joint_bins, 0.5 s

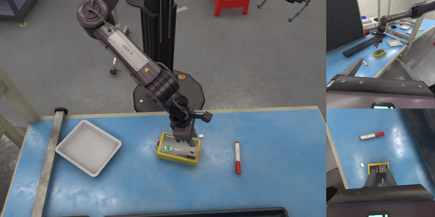R joints 47 57 -58 71 -58 -7 -128, 573 -367 145, 30 22 -93, 63 -78 1, 28. L joints 34 54 -26 114 -63 20 -132, 462 73 413, 11 -90 -43, -99 -8 -8, 110. Torso joints 839. Camera 819 -696 923, -44 35 -83, 61 79 1

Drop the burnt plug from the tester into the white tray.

134 109 120 97 128 128 119 65 128 128 128 128 128 128 128 255 128
